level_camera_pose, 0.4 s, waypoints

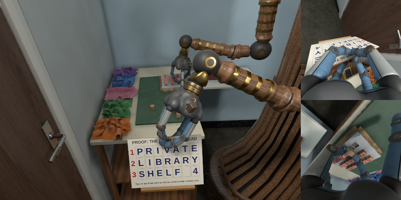R 154 634 1198, -12 98 16, -99 -12 -1, 19, tips 0 -19 179, 138 0 164, 0 19 179, -138 0 164. L 11 457 432, -50 76 -41, -61 -65 -46, 4, tips 0 12 175, 11 0 175, 0 -12 176, -11 -1 176. Base. Camera 1484, -5 55 83, 100 8 0
R539659549488598516401488499019t500500500i500500500m500500500r500500500 L503614358450576459439435454004t500500500i500500500m500500500r500500500 B500500500

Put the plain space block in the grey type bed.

R539660549488598516401488499004t500503499m500496498 L503614358450576459439435454000t495479484i465482469m517538466r533515472
